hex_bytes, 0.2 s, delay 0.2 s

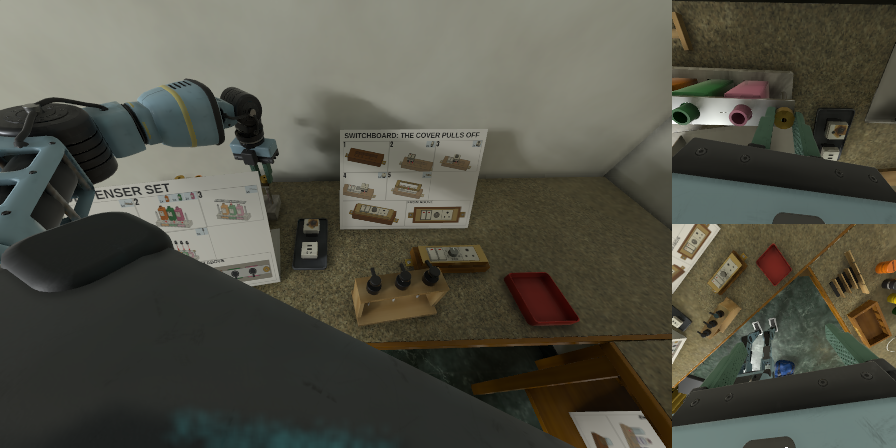R 480 88 105, 0 100 0, 91 0 -42, 110. L -217 437 547, 1 100 2, 98 0 -19, 25. Base. Head 25 50. Camera 586, 0 77 64, 100 0 0

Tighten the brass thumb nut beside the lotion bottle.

80080080080080080000080080180080B7FA829A98800800800800800
